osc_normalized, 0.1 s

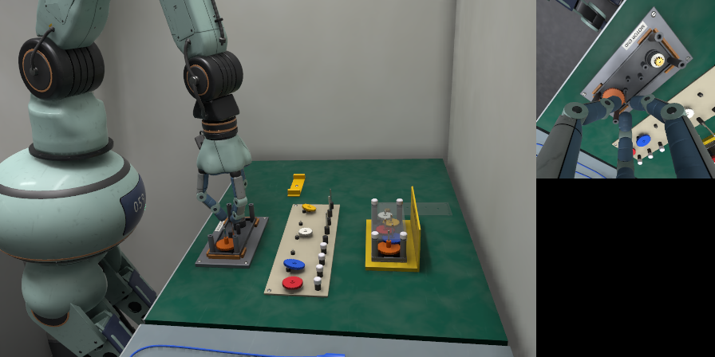R 299 -163 76, 0 0 -100, 100 7 0, 14, tips 0 -15 146, 13 8 147, -13 7 146. Base. Camera 426 -980 475, -6 92 -38, 100 3 -8

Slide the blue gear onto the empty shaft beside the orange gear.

[0.016, -0.016, 0.016, 0.000, 0.000, -0.007, 0.77, 0.000, -0.018, 0.000, 0.015, 0.009, 0.000, -0.012, 0.006, -0.004, 0.000, 0.000, 0.000]
